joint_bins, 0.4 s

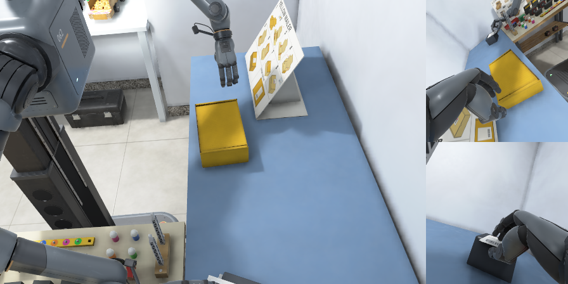R joints -34 43 -13 90 42 40 16, 392 -460 82, 79 17 -59, 61 -27 74, 26, tips 16 26 124, 25 68 124, 6 68 124, -13 40 67. L joints 69 79 -96 103 133 -37 -76, 489 257 150, 0 0 -100, -14 99 0, 34, tips 17 -22 123, 26 -72 124, 6 -72 124, -15 -72 121. Torso joints 821. Base. Camera 455 -792 932, -2 69 -72, 100 -5 -8

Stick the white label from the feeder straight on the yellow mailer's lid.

128 128 128 128 128 128 128 38 128 133 128 128 124 128 128 123 128 128 128 128 128 128 128 128 128 128 128 91 128 128 128 128 128 128 128 128 128 128 128 128 128 128 128 128
